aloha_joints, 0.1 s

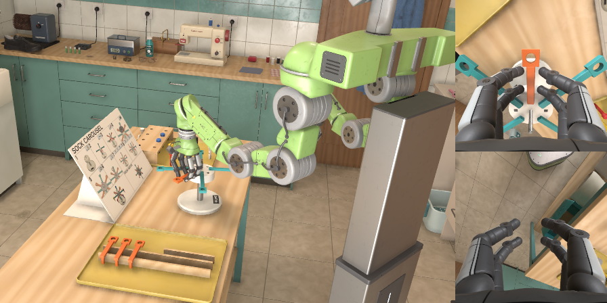R joints 16 -29 89 52 59 -147 -32, 448 -300 1053, 0 0 -100, 26 97 0, 34, tips 18 -25 146, 18 25 146, -18 25 146, -18 -24 147. L joints 1 3 55 51 56 -142 -118, 553 209 1013, -1 0 -100, 99 15 -1, 23, tips 18 19 146, 18 -20 146, -18 -20 146, -18 19 146. Torso joints 837. Base. Camera -637 1083 1809, 67 -60 -43, -64 -76 7
[0.025, 0.061, 0.958, 0.894, 0.969, -2.476, -2.054, 0.18, 0.018, 0.019, 0.146, 0.018, -0.020, 0.146, -0.018, -0.020, 0.146, -0.018, 0.019, 0.146, 0.274, -0.500, 1.548, 0.912, 1.034, -2.561, -0.553, 0.27, 0.018, -0.025, 0.146, 0.018, 0.025, 0.146, -0.018, 0.025, 0.146, -0.018, -0.024, 0.147, 0.837, 0.000, 0.000, 0.000]

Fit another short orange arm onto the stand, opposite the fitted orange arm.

[0.025, 0.060, 0.969, 0.888, 0.976, -2.486, -2.046, 0.18, 0.018, 0.019, 0.146, 0.018, -0.020, 0.147, -0.018, -0.020, 0.147, -0.018, 0.019, 0.146, 0.274, -0.499, 1.547, 0.912, 1.034, -2.561, -0.553, 0.27, 0.018, -0.025, 0.146, 0.018, 0.025, 0.146, -0.018, 0.025, 0.146, -0.018, -0.025, 0.147, 0.837, 0.000, 0.000, 0.000]
